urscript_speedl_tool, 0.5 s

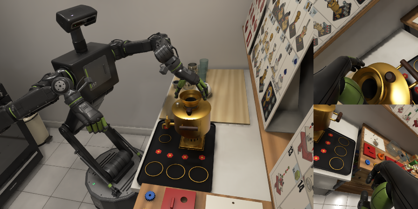R -301 570 689, 0 100 0, 83 0 -55, 8, tips 17 31 106, 18 64 108, 7 43 74, -10 41 66, -22 39 60. L 83 548 838, -1 100 -1, -97 -1 25, 96, tips 15 15 121, 21 -109 122, 4 -109 123, -12 -110 120, -28 -107 100. Base. Camera 827, -7 56 82, 99 12 0

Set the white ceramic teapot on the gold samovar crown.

speedl(in_tool([-0.001, 0.000, 0.000, 0.00, 0.00, 0.00]), a=5) # right
rq_move(235) # right
set_thumb([0.000, 0.000, 0.000]) # right
set_index([0.000, 0.000, 0.000]) # right
set_middle([0.000, 0.000, 0.000]) # right
set_ring([0.000, 0.000, 0.000]) # right
set_little([0.000, 0.000, 0.000]) # right
speedl(in_tool([-0.097, -0.003, -0.016, 0.00, 0.00, 0.00]), a=5) # left
rq_move(0) # left
set_thumb([-0.003, 0.014, -0.007]) # left
set_index([0.000, -0.014, -0.009]) # left
set_middle([0.000, -0.013, -0.009]) # left
set_ring([0.001, -0.014, -0.009]) # left
set_little([0.001, -0.013, -0.010]) # left
set_base([0.000, 0.000, 0.000])
